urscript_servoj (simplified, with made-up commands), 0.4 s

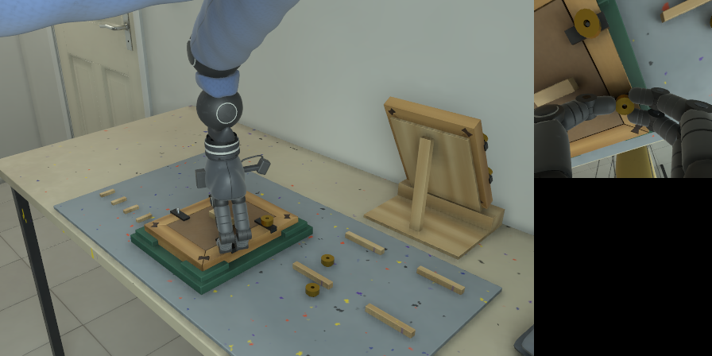R joints 106 40 -126 114 -62 0 -84, 679 -240 62, 1 0 -100, -44 -90 0, 14, tips 0 -20 158, 15 16 159, -15 17 160. Torso joints 720. Base. Camera 154 -921 614, 61 66 -44, 73 -68 -1
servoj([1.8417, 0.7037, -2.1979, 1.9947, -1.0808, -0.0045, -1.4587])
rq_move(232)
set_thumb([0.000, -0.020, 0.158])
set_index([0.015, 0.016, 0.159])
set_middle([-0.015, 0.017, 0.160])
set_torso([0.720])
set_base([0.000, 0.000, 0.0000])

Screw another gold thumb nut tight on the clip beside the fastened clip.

servoj([1.7927, 0.7278, -2.1255, 1.9838, -1.1371, -0.0154, -0.6749])
rq_move(254)
set_thumb([0.000, -0.015, 0.156])
set_index([0.015, 0.014, 0.158])
set_middle([-0.015, 0.013, 0.158])
set_torso([0.721])
set_base([0.000, 0.000, 0.0003])
